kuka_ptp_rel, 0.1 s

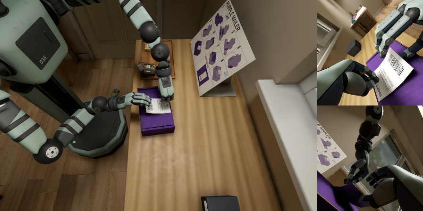R joints 35 29 93 110 -74 21 -164, 530 -54 904, 90 15 -41, 40 5 91, 34, tips 13 16 105, 18 63 105, 3 63 105, -11 64 102. L joints 109 11 52 72 22 -21 -70, 596 -16 892, 0 -1 -100, -50 86 -1, 0, tips 12 -42 100, 21 -40 103, 3 -41 105, -11 -42 102. Torso joints 685. Base. Camera 655 -360 1476, -11 46 -88, 97 23 0

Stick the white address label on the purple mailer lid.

R: GRIP(34.4)
L: PTP_REL {A1 -0.89, A2 -0.86, A3 -0.18, A4 -1.34, A5 -0.33, A6 -0.10, A7 -0.08}
